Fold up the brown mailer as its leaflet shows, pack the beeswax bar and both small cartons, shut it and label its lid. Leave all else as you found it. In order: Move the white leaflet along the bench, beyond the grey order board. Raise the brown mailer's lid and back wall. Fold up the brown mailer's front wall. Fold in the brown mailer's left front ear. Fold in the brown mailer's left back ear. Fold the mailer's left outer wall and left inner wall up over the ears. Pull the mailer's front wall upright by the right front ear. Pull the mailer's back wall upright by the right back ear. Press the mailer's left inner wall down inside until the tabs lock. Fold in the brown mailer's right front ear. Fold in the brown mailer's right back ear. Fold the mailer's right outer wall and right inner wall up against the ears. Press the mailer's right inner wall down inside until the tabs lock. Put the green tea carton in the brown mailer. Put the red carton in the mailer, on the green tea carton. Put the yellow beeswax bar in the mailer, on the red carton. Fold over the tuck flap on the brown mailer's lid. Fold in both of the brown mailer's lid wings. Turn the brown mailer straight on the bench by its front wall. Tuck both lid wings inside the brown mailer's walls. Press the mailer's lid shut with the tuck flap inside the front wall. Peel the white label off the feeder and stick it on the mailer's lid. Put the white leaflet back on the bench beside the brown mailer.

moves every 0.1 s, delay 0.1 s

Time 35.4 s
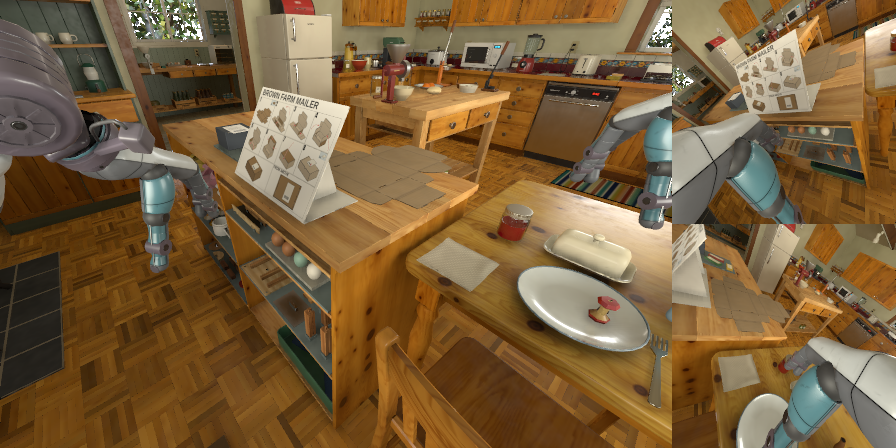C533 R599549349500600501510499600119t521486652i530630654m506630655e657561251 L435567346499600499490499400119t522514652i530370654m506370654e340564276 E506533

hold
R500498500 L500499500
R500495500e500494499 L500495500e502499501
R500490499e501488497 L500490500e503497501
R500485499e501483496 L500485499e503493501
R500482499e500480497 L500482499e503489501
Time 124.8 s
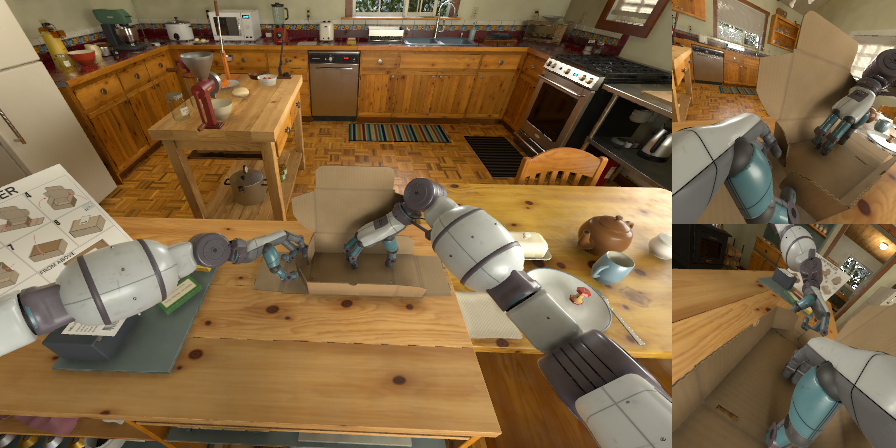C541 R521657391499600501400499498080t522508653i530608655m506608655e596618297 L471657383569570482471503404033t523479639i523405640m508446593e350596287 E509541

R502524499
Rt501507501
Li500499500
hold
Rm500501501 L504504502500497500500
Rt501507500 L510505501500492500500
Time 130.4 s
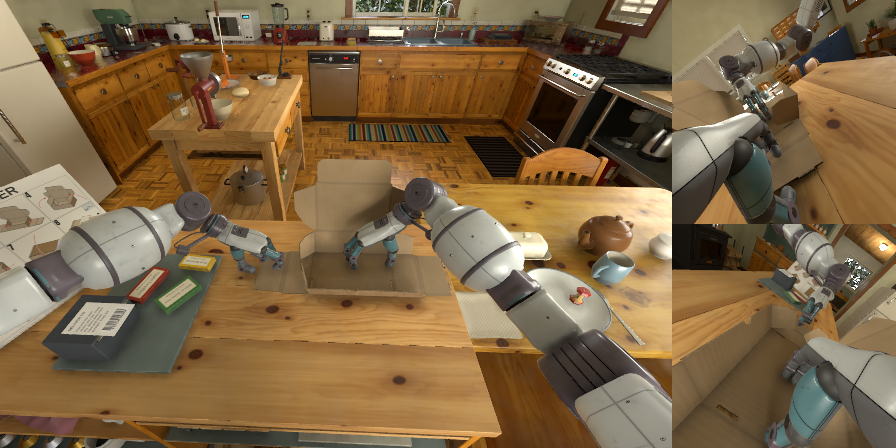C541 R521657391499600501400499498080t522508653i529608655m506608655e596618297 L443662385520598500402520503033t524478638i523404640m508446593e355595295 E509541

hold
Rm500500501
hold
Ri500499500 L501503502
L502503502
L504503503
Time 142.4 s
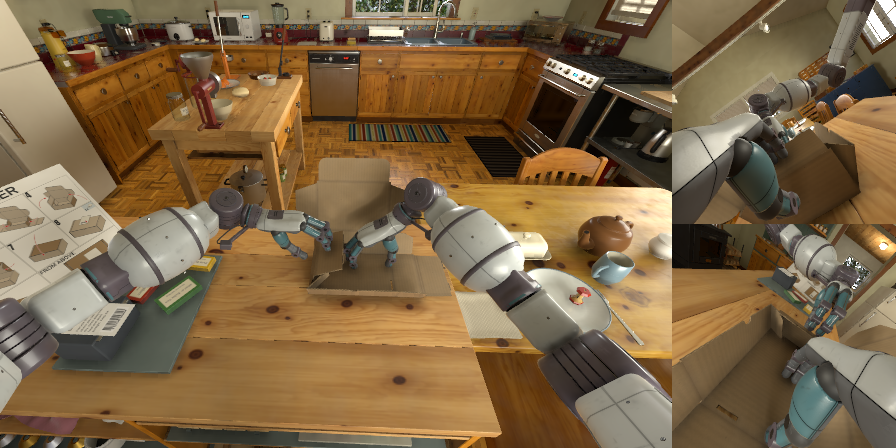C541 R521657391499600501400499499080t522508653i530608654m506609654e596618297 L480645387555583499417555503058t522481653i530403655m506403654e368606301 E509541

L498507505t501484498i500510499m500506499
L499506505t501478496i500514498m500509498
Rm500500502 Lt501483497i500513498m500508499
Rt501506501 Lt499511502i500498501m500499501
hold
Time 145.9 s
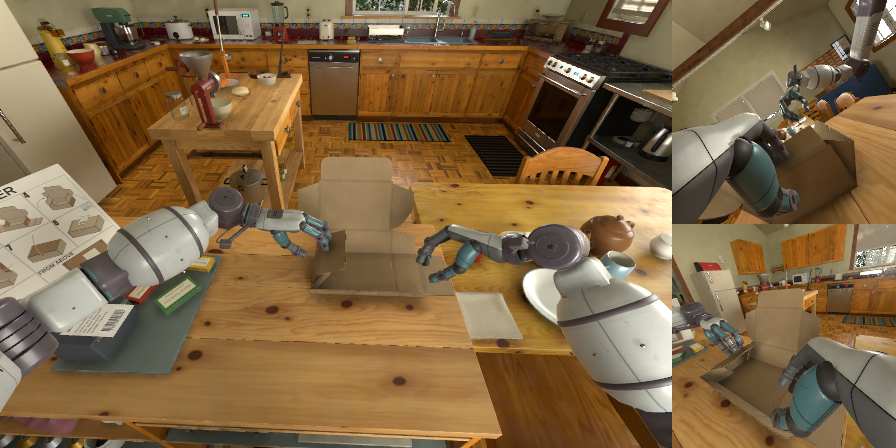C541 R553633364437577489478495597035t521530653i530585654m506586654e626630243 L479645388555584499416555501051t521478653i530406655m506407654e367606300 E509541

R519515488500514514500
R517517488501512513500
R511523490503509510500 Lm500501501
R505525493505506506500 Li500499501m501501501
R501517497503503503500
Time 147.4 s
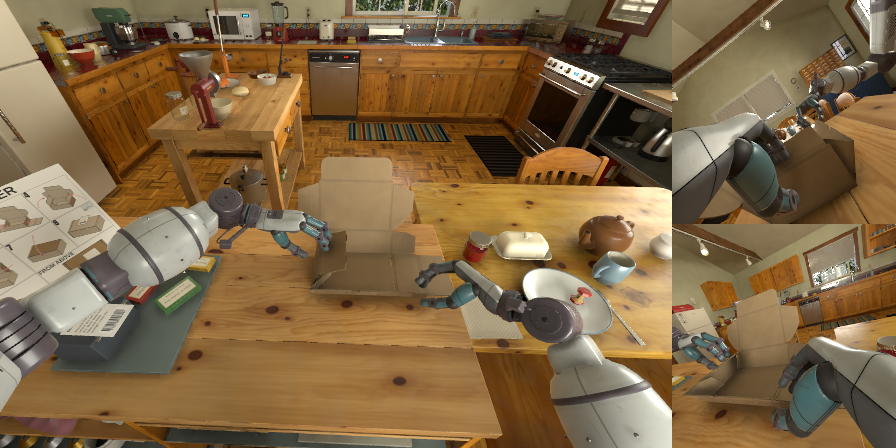C541 R550649358422561511503486599035t521531653i530585654m506586654e615644216 L479645388554584499416554501051t521478653i530407655m506406655e367606300 E509541

R489509501
hold
Lm500502499
hold
R500501501t500502500i500498500m500498500
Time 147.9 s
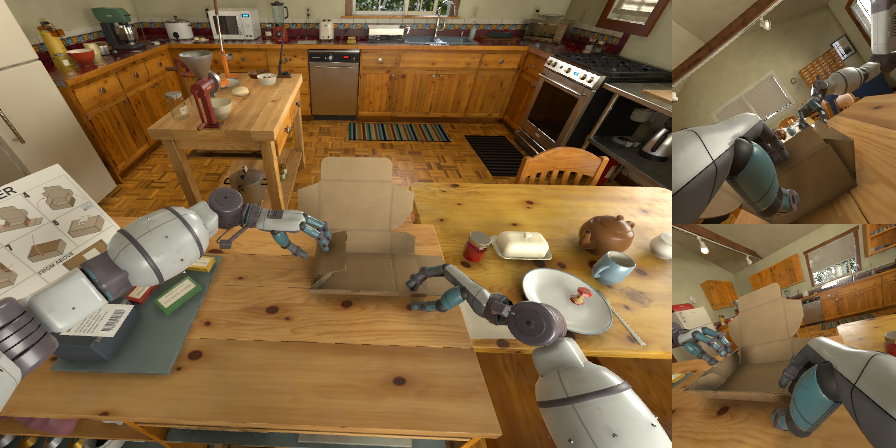C541 R546652359422561511503486599035t521531653i530585654m506586654e612646217 L479645388554584499416554501051t521478653i530407655m506406654e367606300 E509541

R500501501499500500500t500505500i500495500m500495500
R500500501
R500500501499500500500t500504500i500495500m500495500
R500500502499500500500t500504500i500495500m500495500
R500501502499500500500t500504500i500495500m500495500 Li500500499
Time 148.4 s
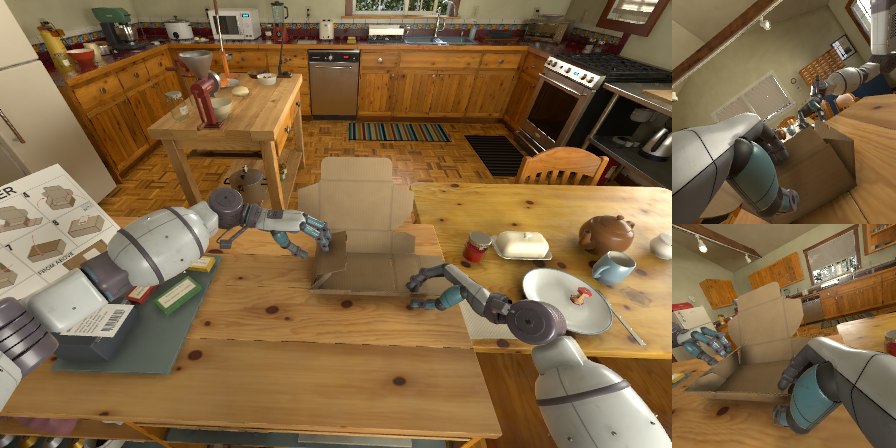C541 R546652359422561510503487599024t522536653i530580655m506580654e612646217 L479646388554584499416554501051t521478653i530406655m506407654e367606300 E509541

R500500502499500500500t500504500i500495500m500495500 Lm499501500
R500500501498500500500t500504500i500495500m500495500
R500500502497500500500t500504500i500495500m500495500
R501501503493500500500t500504500i500495500m500495500 Li500500501m500501501
R501501505490500501500t499505500i500495500m500495500
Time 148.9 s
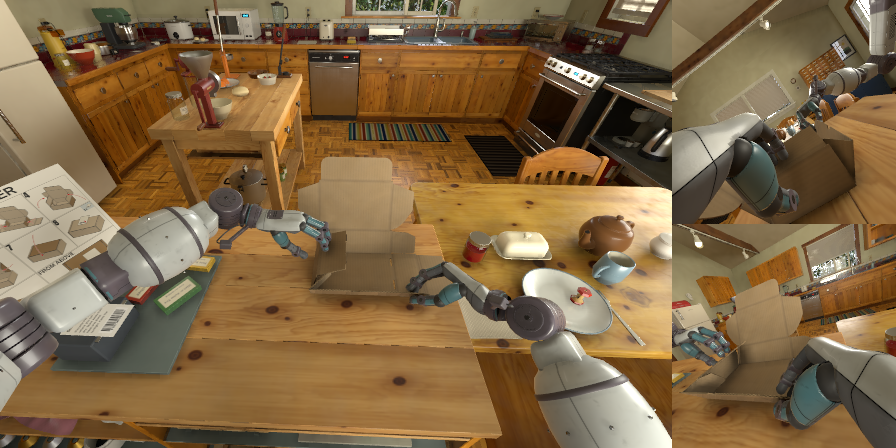C541 R546652360422562508503491600010t522542653i530572655m506572655e612646219 L479646388554584499416554501051t521478653i530406654m505407654e367606300 E509541

R500501506488500501500t499500500i500495500m500500499
R500501506487500500500t500503499i500496500m500498499
R500502506487500500500t502515495i500493497m500494498
R500502506487500500500t504527491i500487494m500490497 Lm501501501
R500503506487499500500t504533488i499485492m501487495
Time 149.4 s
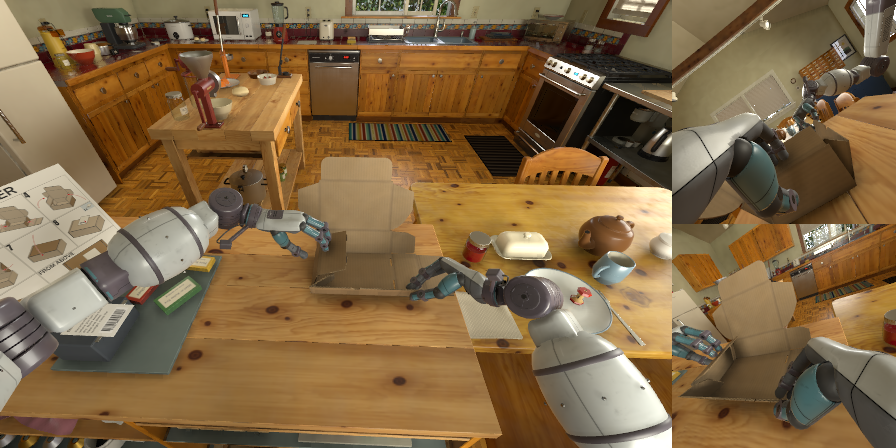C541 R546651362421561495504512599005t521542653i530563653m506572655e615643228 L479646388554584499416554501051t521478653i530406655m505407654e367606300 E509541

R500503506487499500500t504531488m501486494
R500504505486500501500i499491495
R500505505485500501500m500485493 Lm500499500
R500505505485499501500i501492496
R500506506485499501500
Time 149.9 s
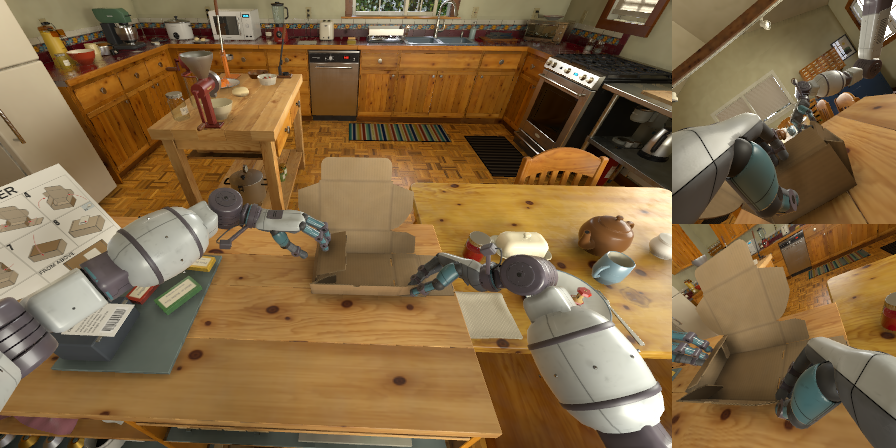C541 R546651365421559484504532595003t519543653i528559651m507575656e616640239 L479645388554584499416554501051t521478653i530406655m506407654e367606300 E509541

R500507506484499501500
R500507504485499501500t508531488i500496498
R500507502489499500500
Lm500497502
Rt510532488i499498499 Lm499496502
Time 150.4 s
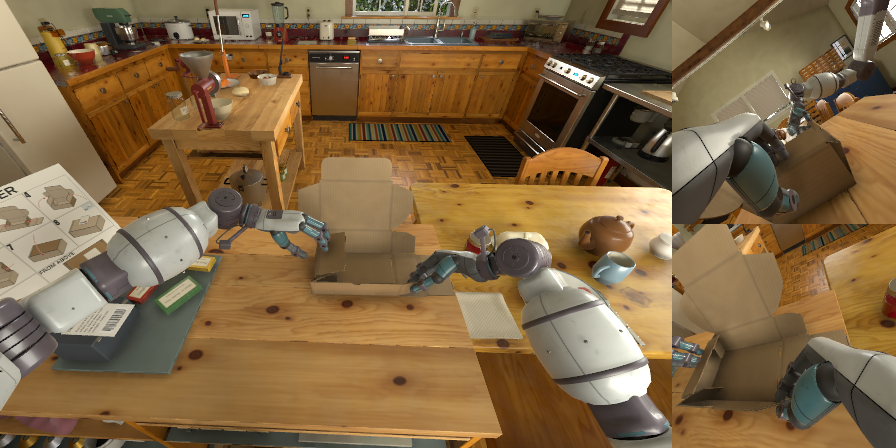C541 R546651366420555475504546589004t517542653i530556649m508577656e616637247 L479645388554584499416554501050t521478653i530406655m506409653e367606300 E509541

hold
Lm499495503
Rt511532488 Lm500494503
Lm500494503
Lm500494502
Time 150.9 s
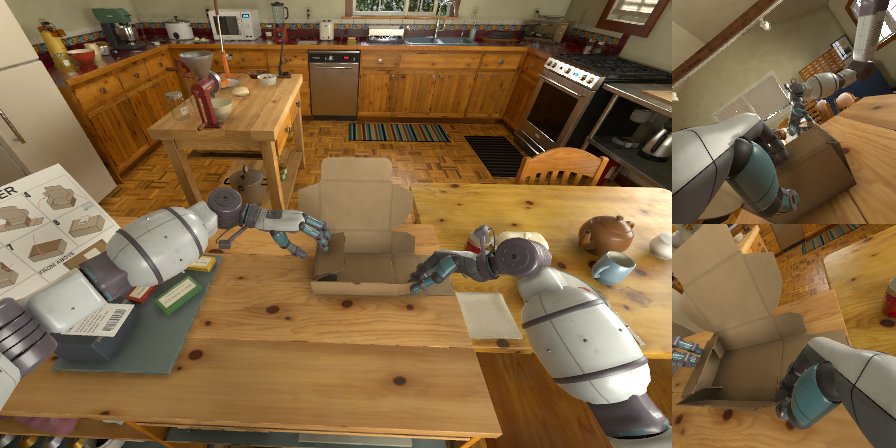C541 R546651366420555475504546589004t518543653i529557650m508577656e616637248 L479645388555584499416555501050t521478653i530406655m506408654e367606300 E509541

hold
Rt512532487m499481492
hold
hold
hold
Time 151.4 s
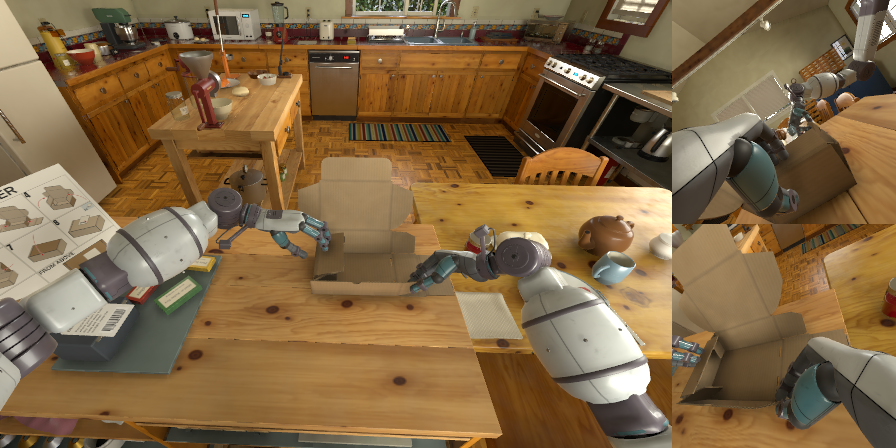C541 R546651366420555474504547588003t518543653i529557650m507577656e616637248 L479645388555584499416555501052t521478653i530406655m506405655e367606300 E509541

Rt513531488i500498499
hold
L501503500m499498501
L498503500
L497503501
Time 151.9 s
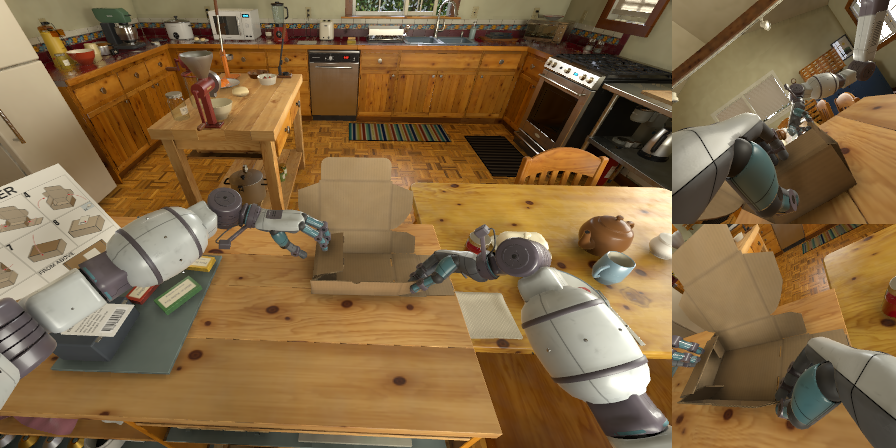C541 R546651366420555474503547588003t519543653i529558650m507576656e616637248 L478645388554584499416554501052t521478653i530406655m505405655e367606300 E509541

R500506499496499500500t513531487m500479490 L496503501m500499501
L496503501
L496503501m501500501
Rt511529488i500493498m499483492 L497503501m501502500
Lm501504500
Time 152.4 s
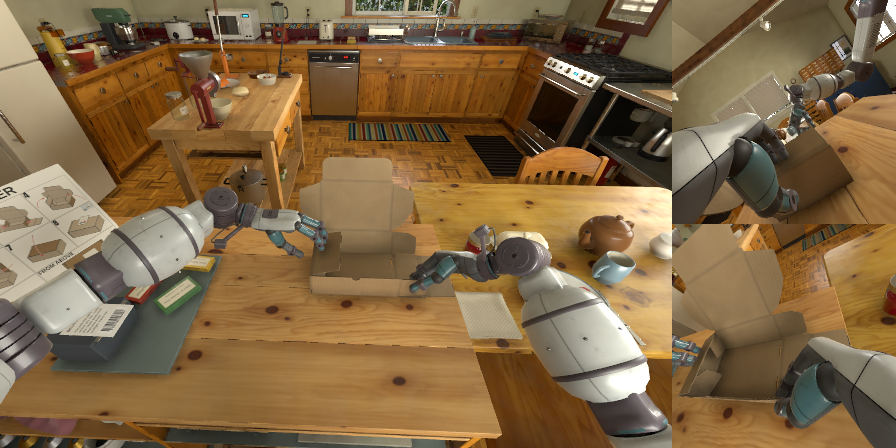C541 R546651366420554473503548588001t521545653i529560651m507573655e616637248 L476645388554584499416554501053t521478653i530406655m505402656e366605299 E509541

Lm500505499
Lm500506499
Lm500507499
Lm500507499
Lm500507498
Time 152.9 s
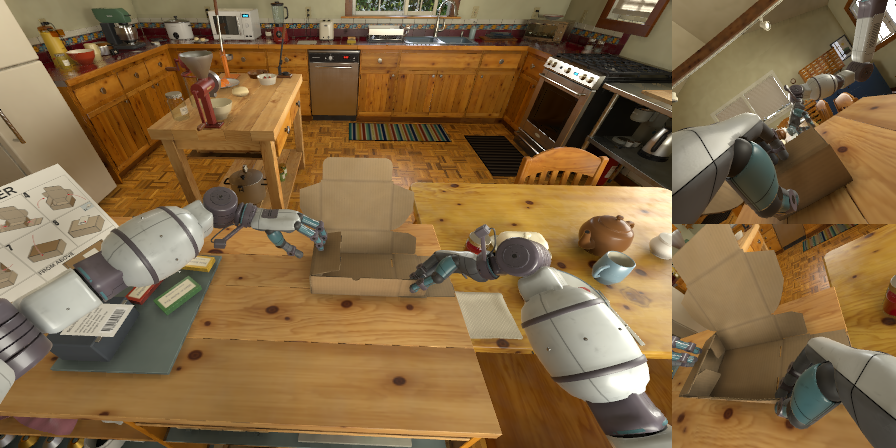C541 R546651366420554473503548588002t521544653i529559651m505573655e616637248 L476645388554584499416554502053t521478653i530406655m506404656e366605299 E509541

hold
hold
Lm501505499
hold
hold
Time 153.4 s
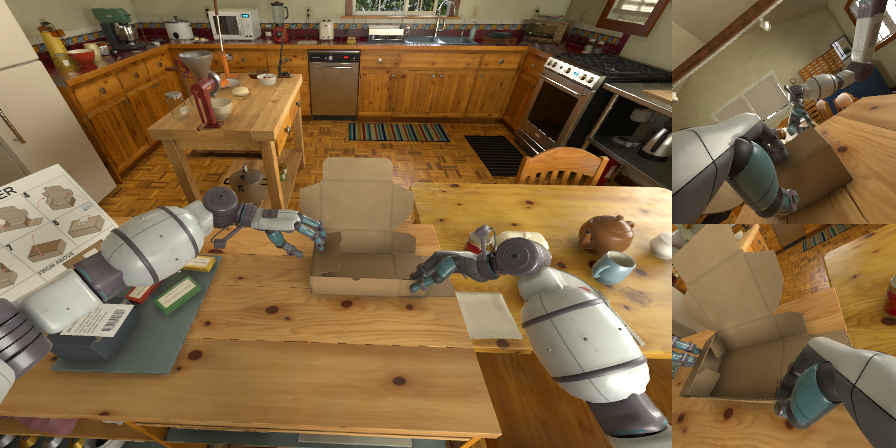C541 R546651366420554473503547588002t521544653i529559651m505573655e616637248 L476645388554584499416554502051t521478653i530406655m506407654e366605299 E509541

hold
Lm500503500
hold
hold
hold
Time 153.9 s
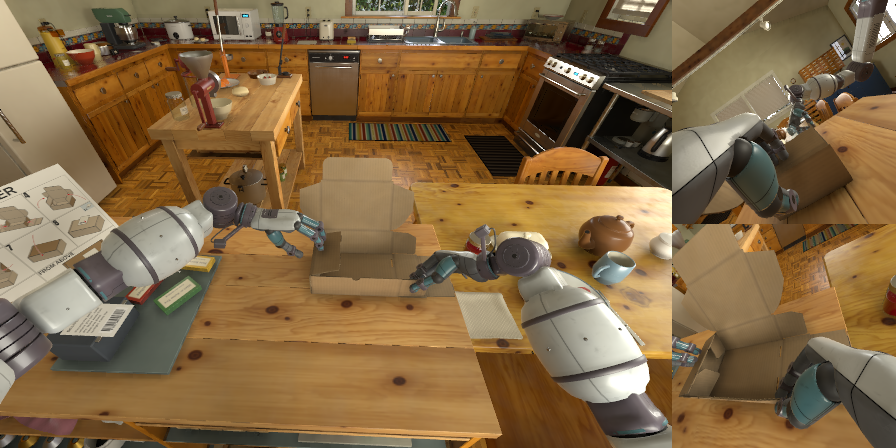C541 R546651366420554473503547588002t521544653i529559651m505573655e616637248 L476645388554584499416554502051t521478653i530406655m506407654e366605299 E509541

hold
Lm500502500
R500501501500500500500
hold
hold
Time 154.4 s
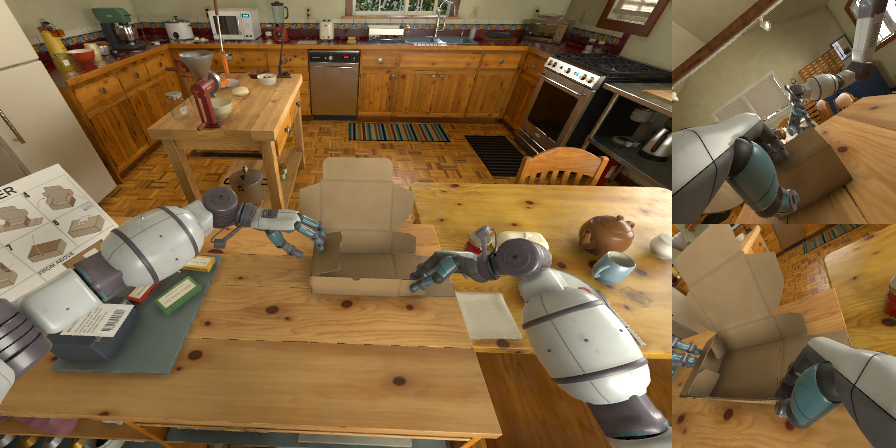C541 R546651366420554475503546589001t521544653i529560652m505572655e616637247 L476645388554584499416554502051t521478653i530406655m506407654e366605299 E509541

hold
Lm500502501
R500500501500500500500
Lm500501501
R500501500
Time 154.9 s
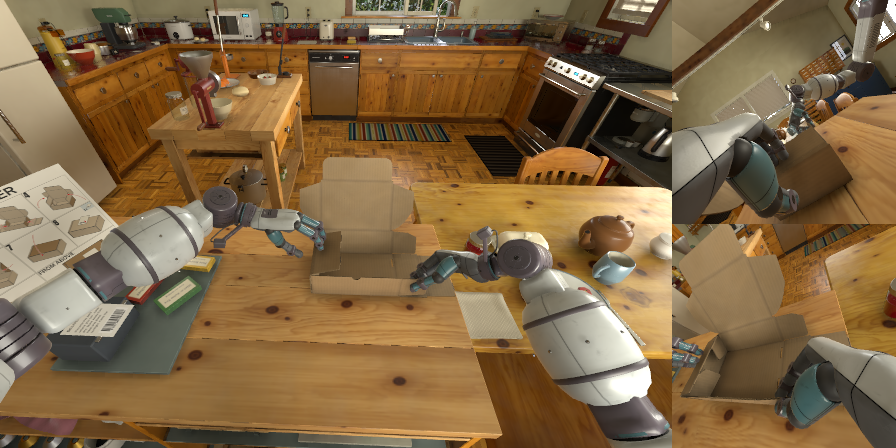C541 R546651366419554475502545589001t521544653i529560652m504572655e616638247 L476645388554584499416554502051t521478653i530406655m506407655e366605299 E509541

hold
Rt511528490i500495498m502485493
R499503500497500499500t506514496i500497499m501493497
R498505498495500498500t499500500i500499500m499500500 Lm499500500
R498505498t500499500i500501500m499500500
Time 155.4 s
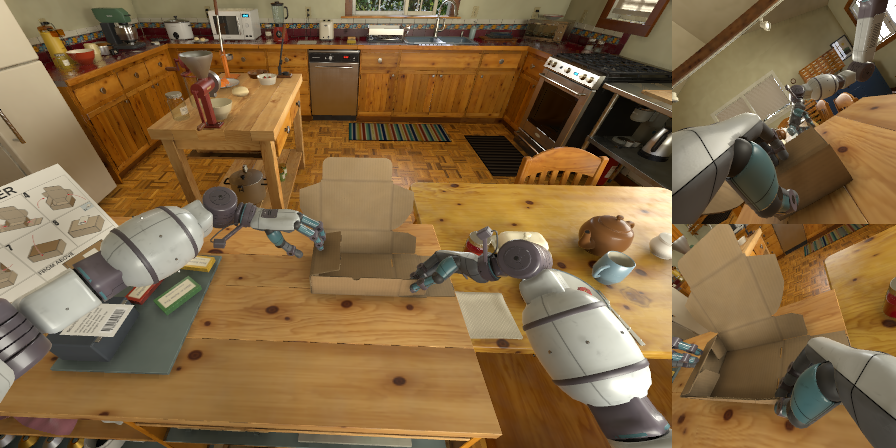C541 R546651366419554475502545589002t521544653i529560652m505572655e616638246 L475645388554584499416554502051t521478653i530406655m506407655e366605299 E509541

R498504498499499499500m500501500
R499503498501499499500t501501500i500501500m500501500
R500501498t501500500i500502500m500502500
R500501498502500500500t501496499i500507500m500506499
R500501499502500500500t501492499i500516501m501509499 Lm501500500
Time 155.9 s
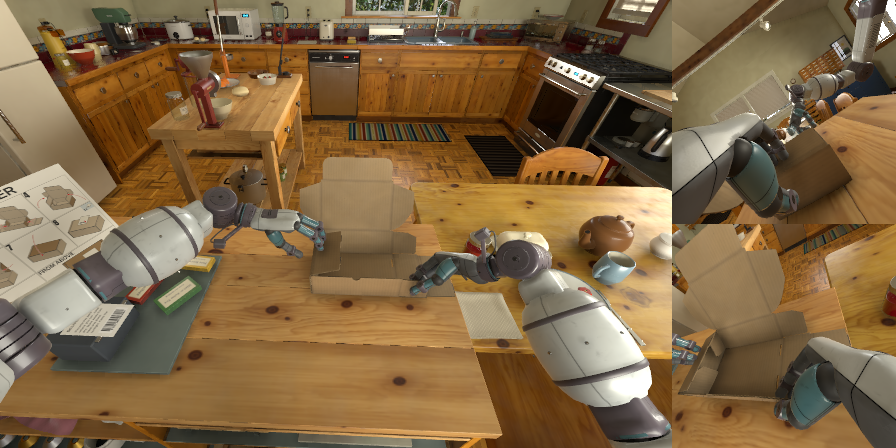C541 R546652365421555474503546589006t520541653i529562652m504574655e616637246 L476645388554584499416554502051t521478653i530406655m505407654e366605299 E509541

R500500499502500500500t501489500i500523502m501509500
R501499500502500500500i500517502m501509500
R508494498506500500500i501508501m501504500
R520484495511500500500t500499500
R528477493514500499500
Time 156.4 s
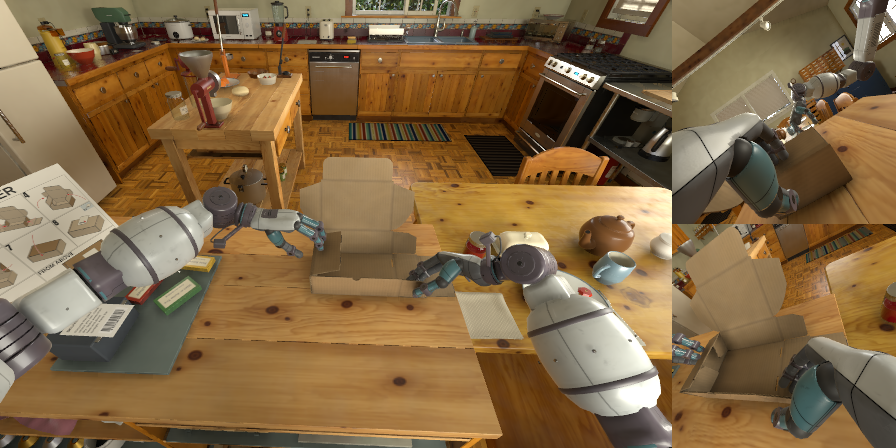C541 R548650364421557478503539592035t522530653i530585654m506586654e617638243 L476645388554584499416554502051t521478653i530406655m506406654e366605299 E509541

R529475495514500499500 Lm499500501
R525477507511500500500 Li500500499
R522479524508500501500
R517482537506500501500
R514484544504500500500
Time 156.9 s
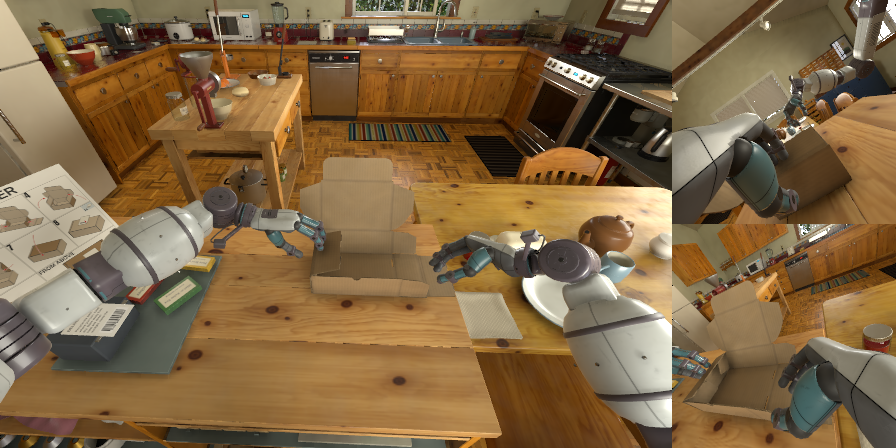C541 R562637370421561491503519598035t522530653i530585654m506586654e623635238 L475645388554584499416554501051t521478653i530406654m505406655e366605299 E509541

R510489547 Li500500501
R507494549
R502501550499501500500
R499506552498501499500
R496512547497501499500
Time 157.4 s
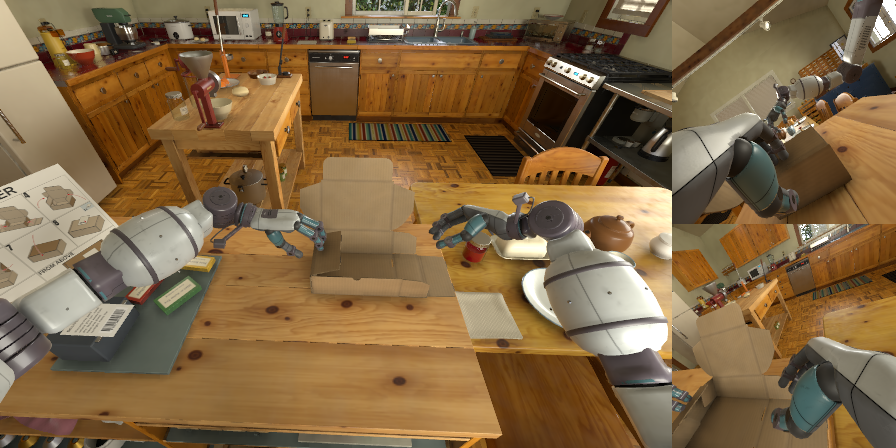C541 R565634395421560491502518598035t522530653i530585654m506586654e617630261 L475645388554584499416554502051t521478653i530406655m506406655e366605299 E509541

R493517539497501499500
R494517524
R497509511 Lm500502501
hold
Lm500502500
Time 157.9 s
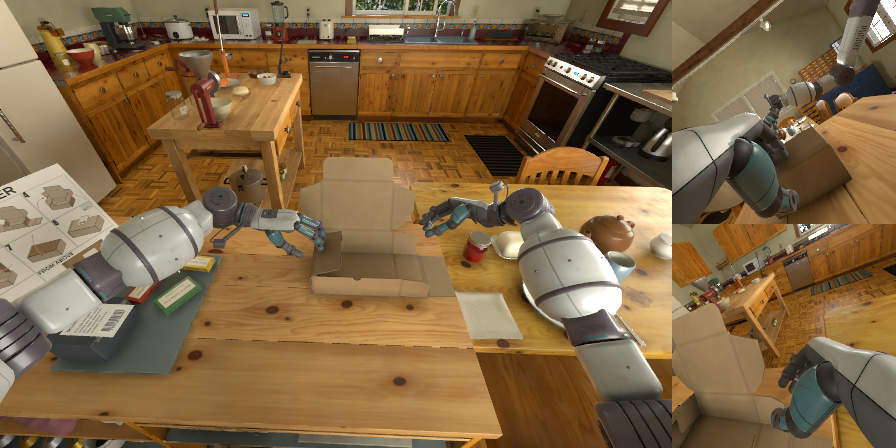C541 R563639408421560489503521598035t522530653i530585654m506586654e610626276 L476645388554584499416554502052t521478653i530406655m506406655e366605299 E509541

R500501500500500500500
R496506502
R488513504
R483517504500501500500 L500503500
R481516502
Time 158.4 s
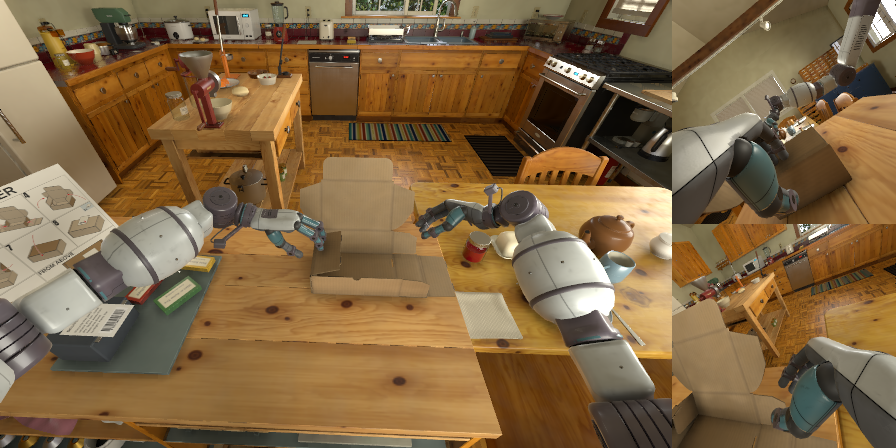C541 R560642409421560490503521598035t522530653i530585654m506586654e608627277 L476645388554584499416554502051t521478653i530406655m506406655e366605299 E509541

R482515500
R483514499 Lm500502500
R483514499
R482514499
R486511499 Lm501502500
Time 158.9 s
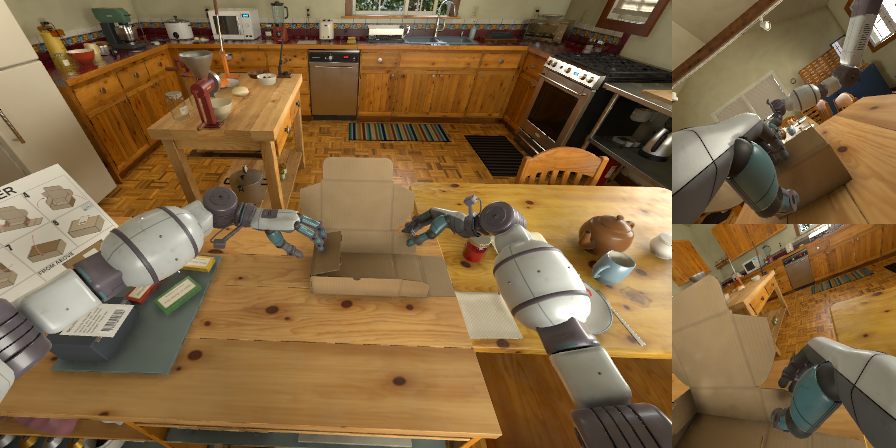C541 R551650409421560490504521598035t522530653i530585654m506586654e603631276 L475645388554584499416554501051t521478653i530406655m506406654e366605299 E509541

hold
hold
Lm500503500
Ri500501500
Rt500504500i500498500m500496500
R500501499501500500500i500497500m500495500
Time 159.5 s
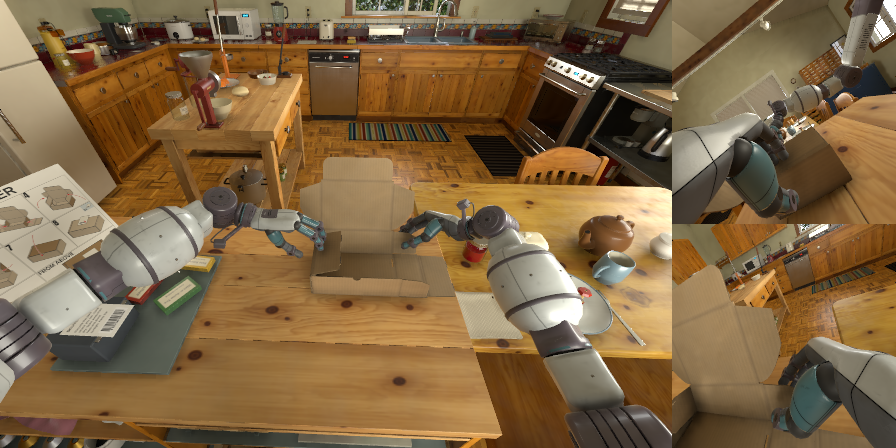C541 R548652409421560490504521598035t522530653i530585654m506586654e601633275 L476645388554584499416554501051t521478653i530406655m506406654e366605299 E509541

Rt500504500m500495500
R500500499501500500500t500504500i500497500m500495500
R500499500501500500500i500497500m500495500 Lm500503500
R500500499501500500500t499503500i500497500m500495500
R500501499501500500500t499503500i500497500m500495500
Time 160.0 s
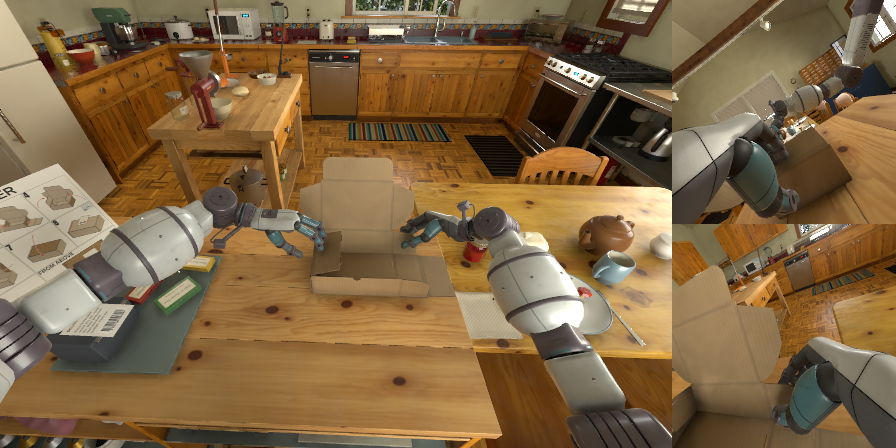C541 R548652408421561491504519598024t522536653i530582654m506579655e601633274 L476645388554584499416554501051t521478653i530406655m506406655e366605299 E509541

R500501499501500500500t500503500i500497500m500495500
R500500499504500500500t500504500i500497500m500495500
R500500497509500500500t500504500i500496500m500495500 L499503500
R500501495511500499500t500504500m500495500
R500501494512500499500t500504500i500496500m500495500 L499503500m500504499
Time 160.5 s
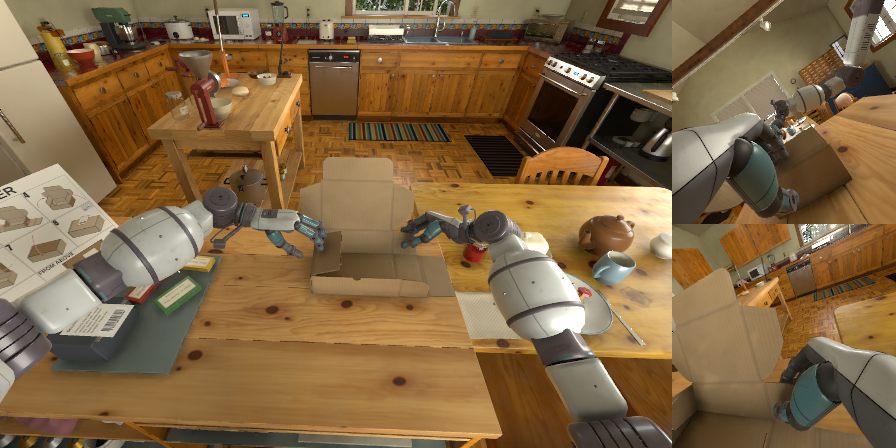C541 R548652408421561496504512599012t521541653i530576654m506571655e601635271 L475645388554584499416554502051t521478653i530406655m506406655e366605299 E509541

R500500495512500500500t500504500i500501500m500495500
R499501495512500500500t500504500 L499503500
R499501495512500500500t500499500i500499500m500500499 L498502500
R499501495513500500500t501509497i500490497m500497498
R499501495513500500500t501518493i499483495m500494497
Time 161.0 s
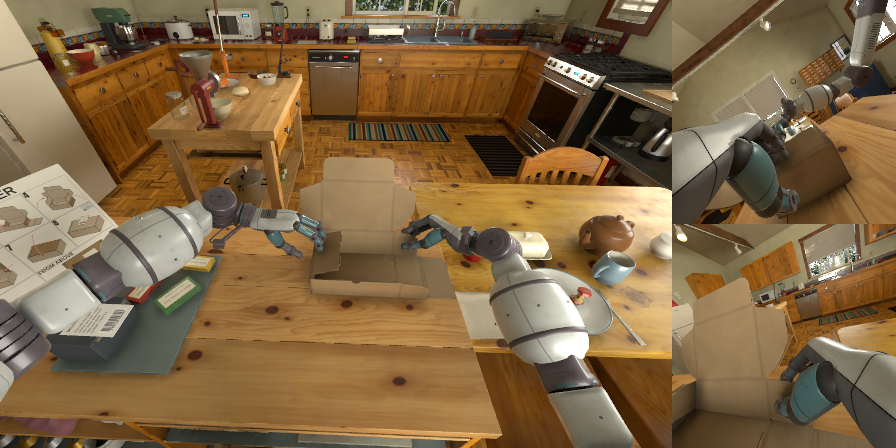C541 R548652405422562509504490599004t522546653i530577655m506564654e600641262 L475645388554584499416554502051t521478653i530406655m506407654e365605299 E509541

R499502495512500500500t503527488i499479492m501491495 L499502501i500501499
R500501495512500500500t502525489i499483493 L498502501
R500502496512500500500t502525490m501492496
R500502496512500500500m500491496 Lm500501500
R500503496512500500500 L499503500m500500501
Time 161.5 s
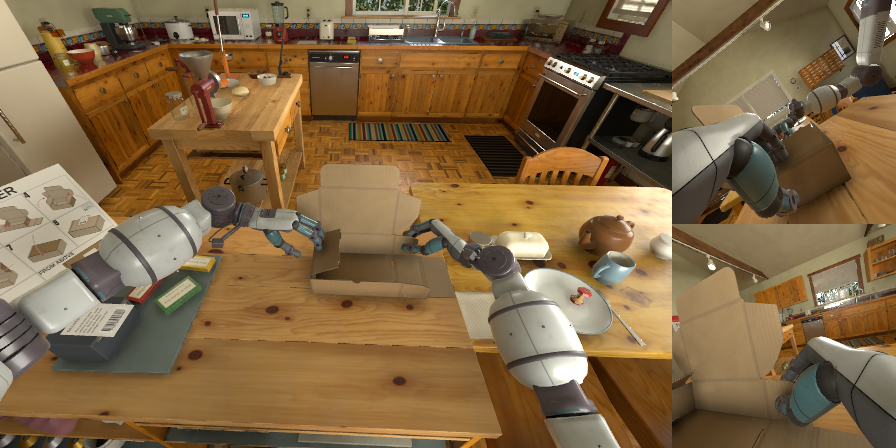C541 R548651403422559523504468595000t523549652i529571653m507563653e597646254 L474645388554584499416554501050t521478653i530406654m506408654e365605299 E509541

R500503497509500500500
R500503499 Lm500500501
R500503500501500500500
Lm501500501
Rt500523490i500482493m501491495 Lm501499501
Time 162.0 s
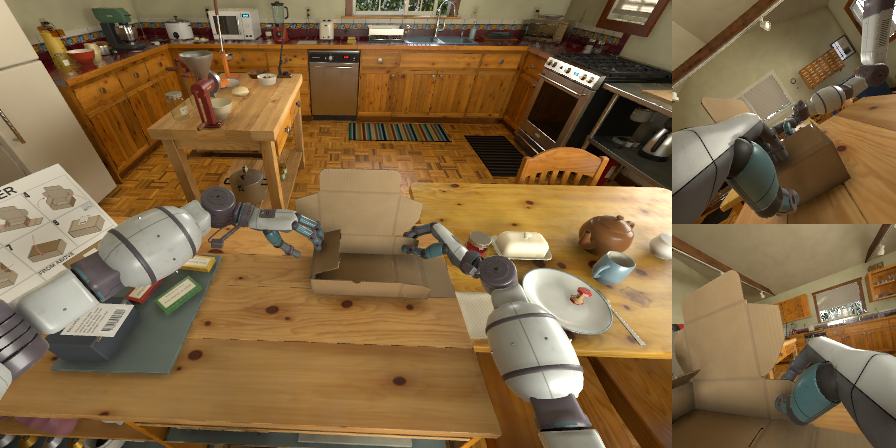C541 R548651402423556530504456590000t523550652i529572654m506563653e594649251 L474645388554584499416554501050t521478653i530407654m506408654e365605299 E509541

Lm501499500
Lm500499500
hold
Li500499501
L504502500500501499500t500504500i500496501m500495501
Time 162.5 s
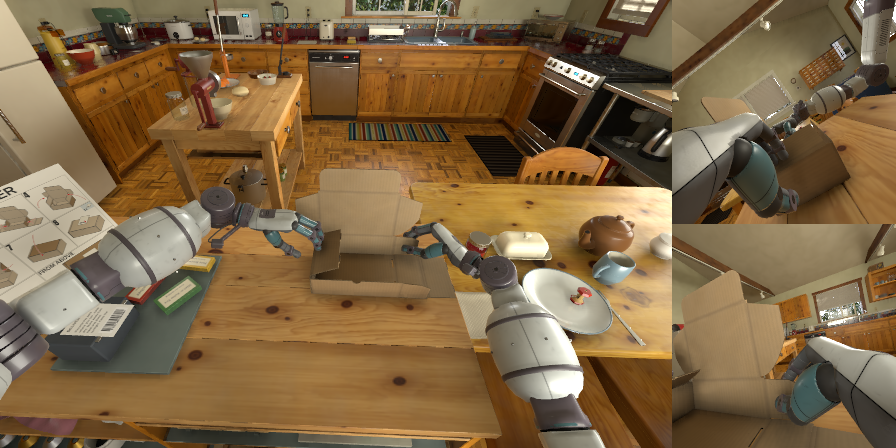C541 R548651402423556530504456590000t523550652i529572654m506563653e594649251 L474645388554584499416554501051t521478653i530407654m506407654e365605299 E509541

L509502501500501498500t500505499i500494500m500492500
L513502502500501497500t500505500i500494500m500491500
Rt499522491 L514501502500501497500m500492500
L514501501500501497500i500499500
L513501501500501497500
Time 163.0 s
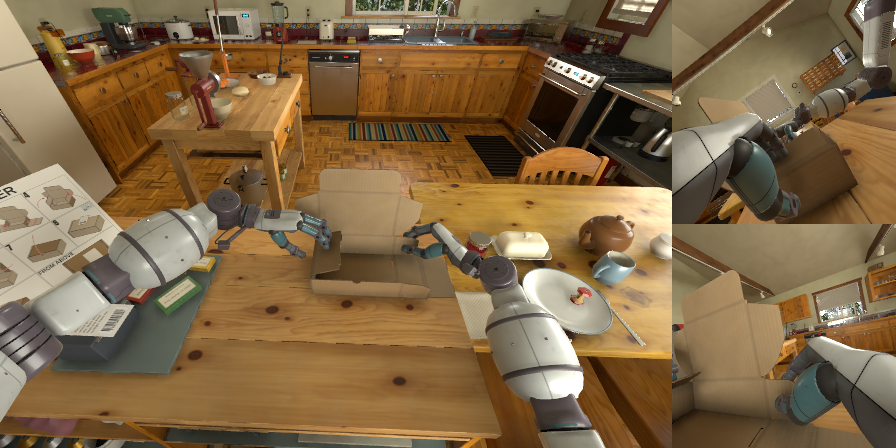C541 R548651402423556530504456590000t523550652i529572654m506563653e593649251 L479645388558581499419558503064t521483653i530400655m506398654e368608300 E509541

L510501501i500501500m500502501
L505501502m500504500
L502501501500500500500
Lm500503500
L500501501m500503500
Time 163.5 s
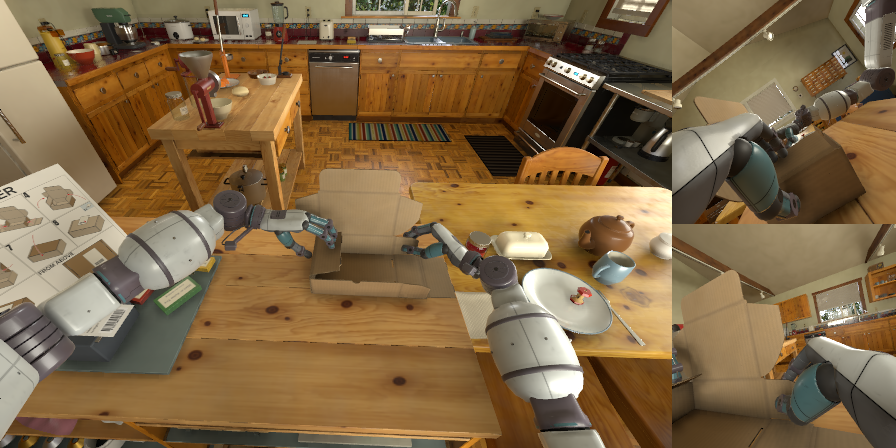C541 R548651402423556530504456590000t523550652i529572654m506563653e593649251 L482645389560580498420560503063t521484653i530401655m506399654e371610301 E509541

Lm500501500
Rt498522490m501490494 L501502500500500505500t500496500i500504500m500504500
L503504499500500511500t500493500i500507500m500507500e495483510
L504505499500500516500t500490500i500510500m500510500
L504507499501500518500t500489500i500511500m500512500
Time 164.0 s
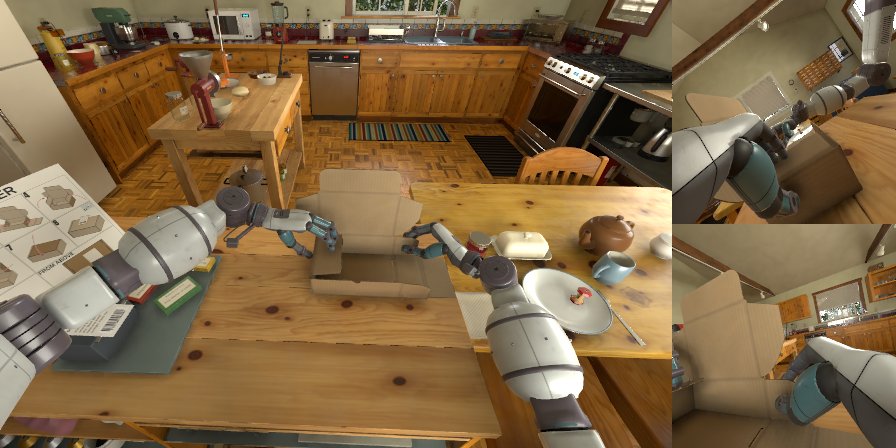C541 R548651402423556530504456590000t523550652i529571654m506563653e594649251 L483646388552585498415552503054t521479654i530406655m506403655e371607302 E509541

L502507500501500516500t500490500i501500500m500501500
L501505500500500512500t501497499i500503499m500501499
L500505501500500510500i500503499
L501505500500500510500t501498499i500509499m500506499
Rt497522491 L500504500501500509500t500497500i500507500m500505500
